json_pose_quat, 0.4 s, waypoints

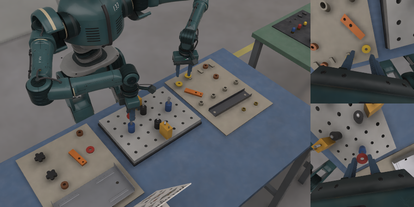R 439 -101 984, 0 0 -100, 94 -34 0, 33. L 340 277 931, 0 -1 -100, -50 -86 1, 44. Base. Camera 1176 -602 1971, -53 45 -72, 63 78 3
{"right": {"position": [0.439, -0.101, 0.984], "rotation": [0.001, -0.819, -0.574, 0.000], "gripper": 0.033}, "left": {"position": [0.340, 0.277, 0.931], "rotation": [0.006, 0.965, -0.262, 0.000], "gripper": 0.044}, "base": [0.000, 0.000, 0.000]}

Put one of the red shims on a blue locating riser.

{"right": {"position": [0.439, -0.101, 0.980], "rotation": [0.002, -0.819, -0.574, -0.002], "gripper": 0.000}, "left": {"position": [0.336, 0.295, 0.917], "rotation": [0.006, 0.965, -0.261, -0.005]}}
